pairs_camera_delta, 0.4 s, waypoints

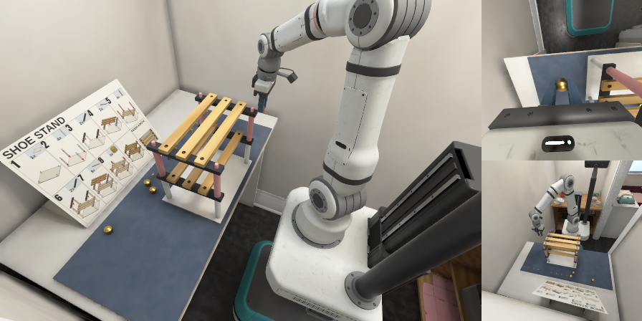R 79 -200 876, -6 67 74, -37 67 -64, 21. Base. Camera 1572, 6 -67 -74

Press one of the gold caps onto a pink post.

position x=-76 y=-54 z=-84 rotation rx=-0.2 ry=+0.0 rz=-0.1 grip=-21 | base forward=+0 left=+0 turn_left=+0.0
